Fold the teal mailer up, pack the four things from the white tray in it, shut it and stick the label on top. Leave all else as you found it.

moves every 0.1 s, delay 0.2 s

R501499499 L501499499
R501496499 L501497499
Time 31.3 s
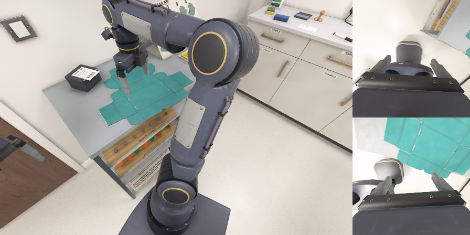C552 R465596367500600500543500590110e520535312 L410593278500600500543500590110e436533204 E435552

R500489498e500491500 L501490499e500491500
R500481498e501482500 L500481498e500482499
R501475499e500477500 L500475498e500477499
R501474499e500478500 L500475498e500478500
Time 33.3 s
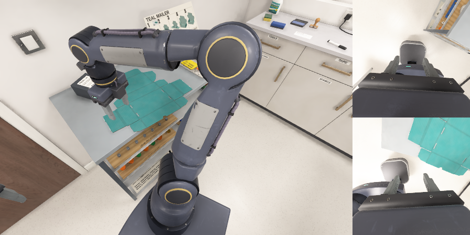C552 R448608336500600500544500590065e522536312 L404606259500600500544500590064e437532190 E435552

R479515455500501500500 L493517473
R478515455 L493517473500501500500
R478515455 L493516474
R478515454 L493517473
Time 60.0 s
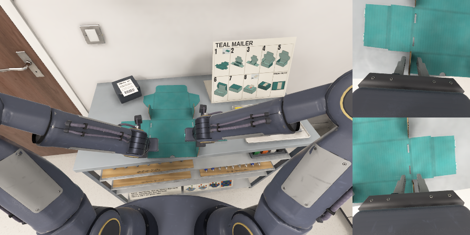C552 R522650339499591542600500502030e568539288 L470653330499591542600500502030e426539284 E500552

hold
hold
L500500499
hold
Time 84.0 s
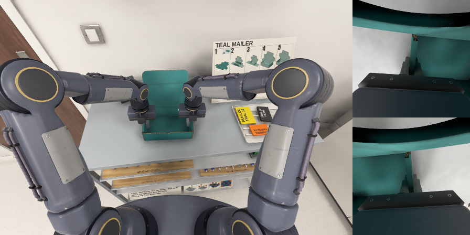C552 R517655360500600500600500505009e562553311 L464655357499600500600501505009e432549304 E500552

hold
R500500499500500500515 L501499499500500500514
R500500499500500500513 L500500499500500500513
hold
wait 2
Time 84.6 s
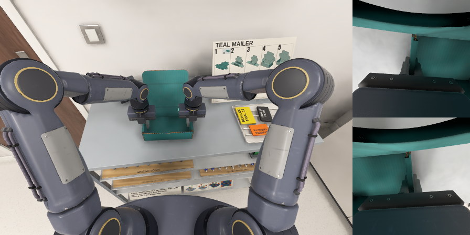C552 R517655359500600500600500505017e562553311 L464656357500600500600500505009e432549304 E500552

hold
R500496499 L501496499
R500481499 L501480499
R500464499500501500500 L500463499
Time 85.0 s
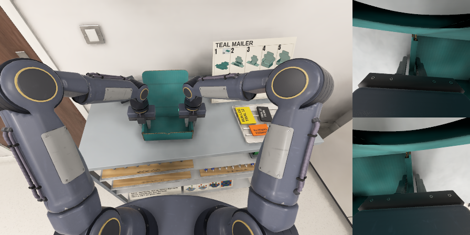C552 R517655359500600500600500505022e562553311 L464656357500600500600500505022e432549304 E500552

R501456499 L500454499
R501458499 L499457499
R506477499 L495477499
R510497500 L490497499
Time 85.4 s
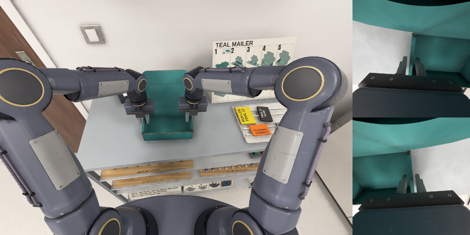C552 R517641359500600500600500504022e563548305 L464641357500600501600500505022e430543296 E500552

R509515500 L492514499499500500500
R504521499 L497520499
R500514499 L500515499
R502508498500500499540 L498508499500500500508
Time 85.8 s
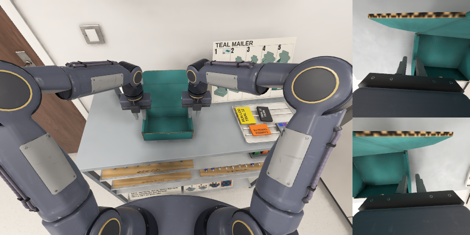C552 R520640360500600500600500504022e565548305 L462640357500600500600500505022e429544296 E500552

R508495497499499499540 L493494498
R517482494499499499540 L485479497
R531480491500499499540 L472474496
R542489489500499500540 L461480494
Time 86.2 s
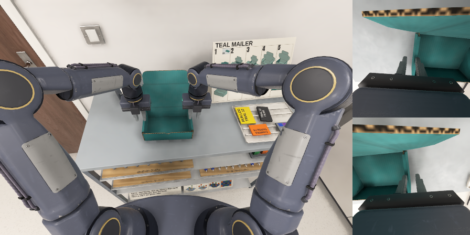C552 R522639359500600500600500505022e567546302 L460639357501600500600500505030e428543293 E500552

R548498498500499500540 L459489494
R550501509500499500539 L466493496
R551502515 L479497497
R551502517500499499500 L492501498
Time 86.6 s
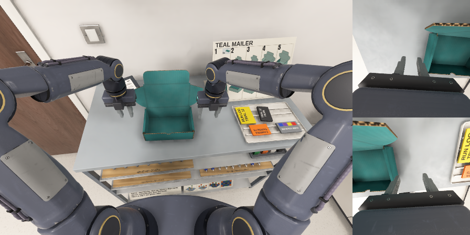C552 R540635358500600500600500506069e575544295 L444631355500600500600500505030e423541286 E500552

R551501517500498499500e517509504 L499501499
R550500517
R551499517500499500500
R549499516501499500500
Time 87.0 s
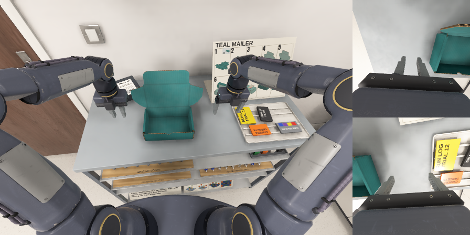C552 R561636365500600500600500508094e582548296 L441632355500600500600500505030e422541285 E500552

R545499515501499500500
R537499512
R524500508500499499500
R509501503
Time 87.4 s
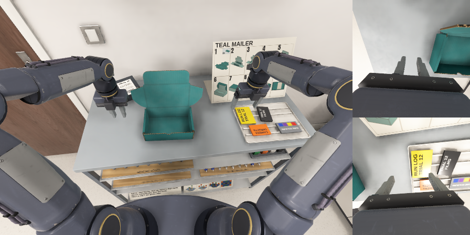C552 R581636372499600500600501510094e587552298 L441631355500600500600500505030e422541285 E500552

R501500500
hold
hold
hold
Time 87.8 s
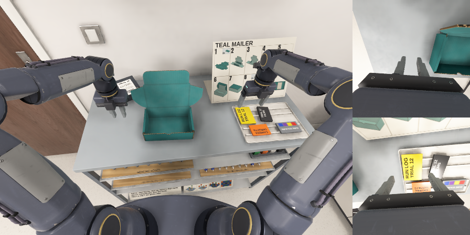C552 R585636374500600500599500511094e587553299 L441631355500600500600500505030e422541285 E500552

hold
hold
R499500498
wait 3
R501518499500502500500
R502537499500503500500
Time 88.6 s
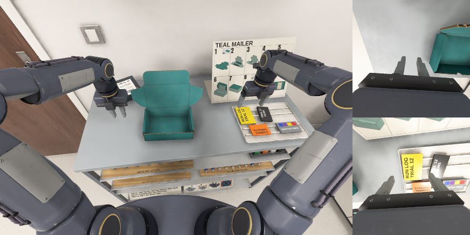C552 R585636374500600500599500510094e587553299 L441632355500600500600500505030e422541285 E500552

R502541499
R501533499500501500500
R500522499501501500500
R500513499
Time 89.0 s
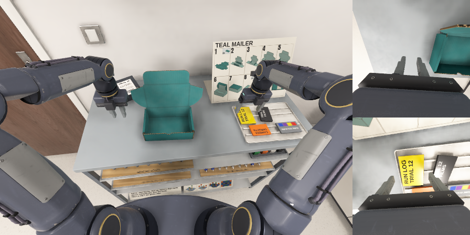C552 R586650373500600499600500508094e589558303 L441632355500600500600500505030e422541285 E500552

R500505498
R500501499
hold
R500499499500500500475
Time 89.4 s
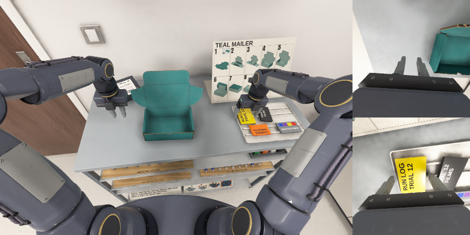C552 R586655373500600500600500507094e589559304 L441632355500600500600500505030e422541285 E500552

hold
hold
hold
hold
hold
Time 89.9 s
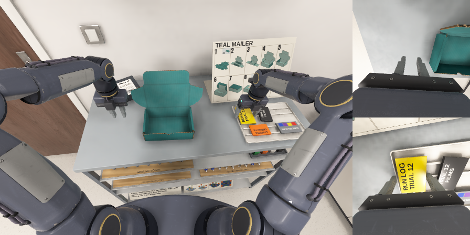C552 R586655373500600500600500507073e589559304 L441632355500600500600500505030e422541285 E500552

hold
R500499499500500500495
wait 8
R489482496
R478466492
R466462488
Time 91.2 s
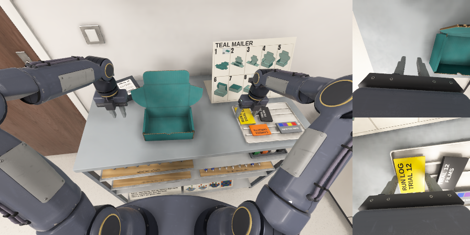C552 R584653373500600500600500507073e588557303 L441632355500600500600500505030e422541285 E500552

R459469484
R455475483e488486488
R453480483500501500500e489489490
R451487482
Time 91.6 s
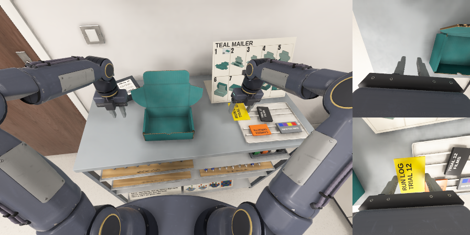C552 R568639367500600500600500507073e583549297 L441631355500600500600500505030e422541285 E500552

R448493481
R448497481
R448498482
R447499485500501501500
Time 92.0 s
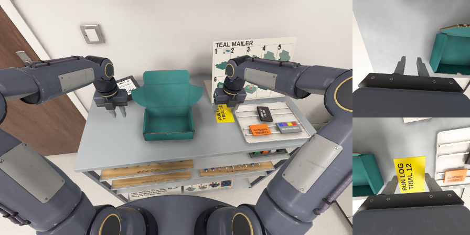C552 R547635360501600500600499506073e577545294 L441631355500600500600500505030e422541285 E500552

R446499490
R447500498
R445500503
R445501504
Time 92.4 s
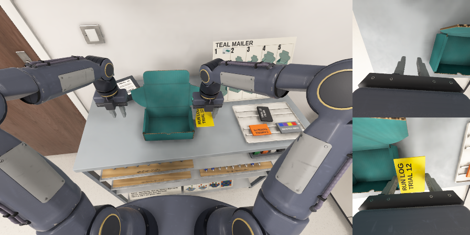C552 R524635356500600500600500505073e568545299 L441631355500600500600500505030e422541286 E500552

R447501504
R448501504
R454502503500501500500
R470504502
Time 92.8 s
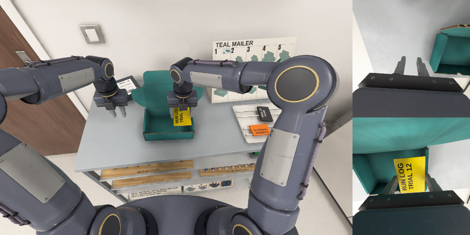C552 R501636358500600500600500505073e554549307 L441631355500600500600500505030e422541285 E500552

R486506501
hold
hold
hold
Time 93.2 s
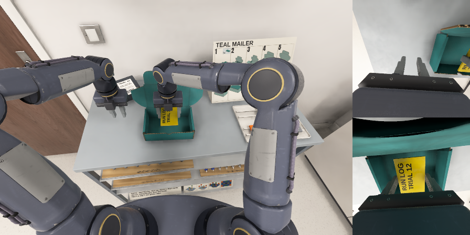C552 R493638359501600500600499504073e548552310 L441631355500600500600500505030e422541285 E500552

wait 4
R502500499
Re504502503
R501499499
hold
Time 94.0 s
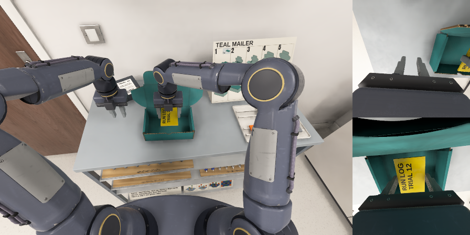C552 R493638359500600500600500504073e548552311 L441631355500600500600500505030e422541285 E500552

R501502499
R503516499500499501500
R505531499
R504537499500499500500
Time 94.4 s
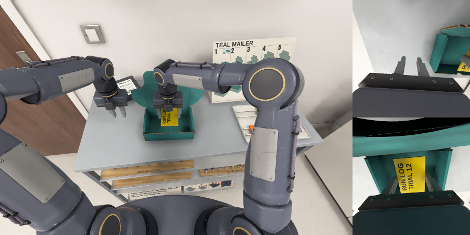C552 R493641359500600500600500505073e549553312 L441631355500600500600500505030e422541286 E500552

R502534499
R501525499
R501516499500500500514
R501507499501500500513
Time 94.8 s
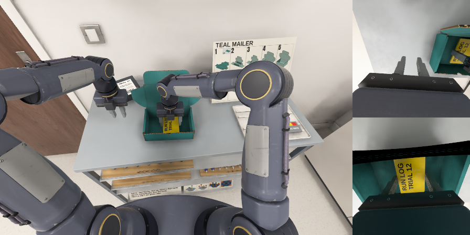C552 R494655359500600500600500506073e547557316 L441631355500600500600500505030e422541285 E500552

hold
hold
hold
hold
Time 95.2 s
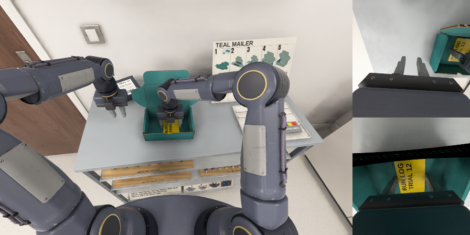C552 R494657359500600500600500506084e546558317 L441631355500600500600500505030e422541285 E500552

hold
hold
R501477499
R502455499500500500492
R506448499500502500500
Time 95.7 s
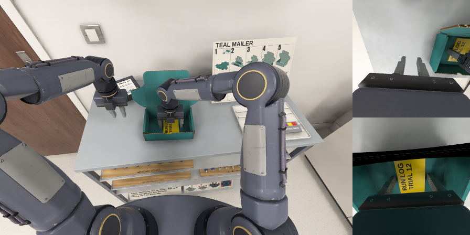C552 R494654359500600500600500506086e547557315 L441632355500600500600500505030e422541285 E500552

R513458498499504500500
R529474497500509500500
R544487496500514500500
R552496495500516500500e532490483
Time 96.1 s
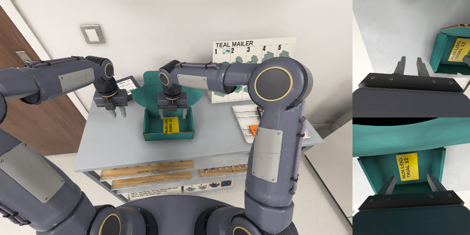C552 R501637358500600500600500498078e553549308 L441632355500600500600500505030e422541285 E500552

R554498495500517500500
R555498494500517500500
R555498494500518500500
R555499496500518500500
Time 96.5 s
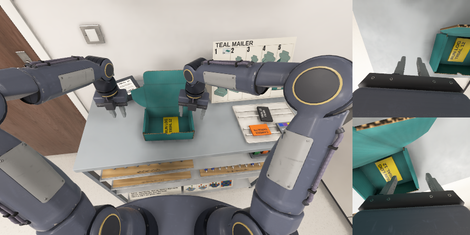C552 R523635357500600500597500474078e566544299 L441631355500600500600500505030e422541285 E500552

R555500497499518500500
R555500498499517500500
R554500498500517500500
R554500499500517500500
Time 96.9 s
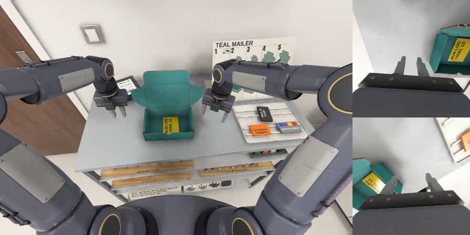C552 R546635356500600500587500450078e574542291 L441631355500600500600500505030e422541286 E500552

R555500499500518499500
R554500499500517499500
R555500498500518500500
R553500498500517500500
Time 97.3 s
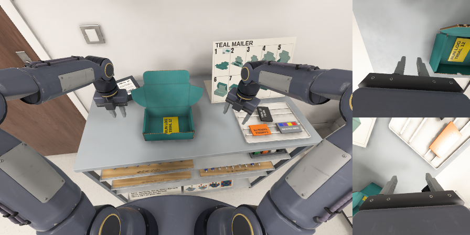C552 R569636355500600500571500430078e579541286 L441631355500600500600500505030e422541286 E500552

R554500499500517499500
R554500499500517499500
R553500499500517500500
R554499498500518500500
